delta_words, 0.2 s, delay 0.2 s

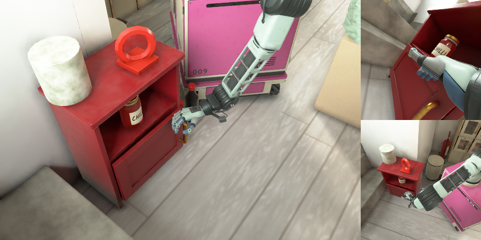R -14 924 793, -46 85 -26, -84 -51 -21, 0, tips 67 64 64, 18 60 106, 3 60 106, -11 61 102, -25 66 90. Camera 1193, -1 74 68, 100 2 0

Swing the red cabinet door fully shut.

R left 13 away 12 cw 1t500500500i500500500m500500500r501501501l501495502
